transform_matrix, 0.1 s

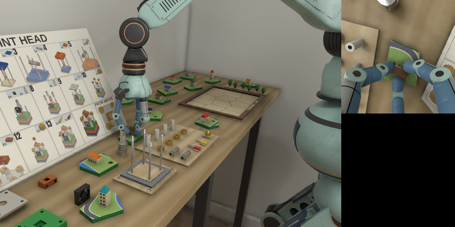R 427 391 27, -8 7 -99, 96 -27 -9, 17, tips 0 -16 147, 15 9 147, -14 8 148. Base. Camera -28 1026 380, 45 -82 -36, -86 -50 7
matrix: 0.271 0.959 -0.076 0.427 0.961 -0.266 0.074 0.391 0.050 -0.094 -0.994 0.027; gripper: 0.017; thumb: 0.000 -0.016 0.147; index: 0.015 0.009 0.147; middle: -0.014 0.008 0.148
base: 0.000 0.000 0.000

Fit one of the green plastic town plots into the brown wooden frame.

matrix: 0.271 0.959 -0.077 0.428 0.961 -0.266 0.074 0.391 0.050 -0.094 -0.994 0.027; gripper: 0.000; thumb: 0.000 -0.008 0.143; index: 0.005 0.003 0.142; middle: -0.003 0.002 0.142
